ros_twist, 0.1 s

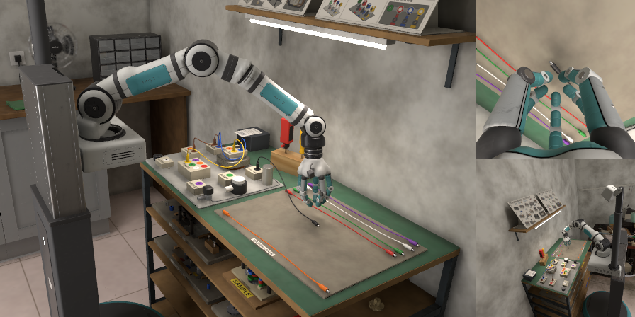R 625 -411 91, -2 -19 -98, 18 97 -19, 27, tips 0 -21 147, 21 -7 147, 13 17 147, -13 18 147, -21 -7 146. Base. Camera -353 -1459 817, 50 78 -38, 85 -53 2

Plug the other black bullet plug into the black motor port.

twist: {linear: {x: -0.001, y: -0.012, z: -0.041}, angular: {x: 0.02, y: 0.04, z: 0.15}}
gripper: {position: 0.027}
thumb: {thumb_x: 0.000, thumb_y: 0.000, thumb_z: 0.000}
index: {index_x: 0.000, index_y: 0.000, index_z: 0.000}
middle: {middle_x: 0.000, middle_y: 0.000, middle_z: 0.000}
ring: {ring_x: 0.000, ring_y: 0.000, ring_z: 0.000}
little: {little_x: 0.000, little_y: 0.000, little_z: 0.000}
cmd_vel: {linear: {x: 0.000, y: 0.000}, angular: {z: 0.00}}
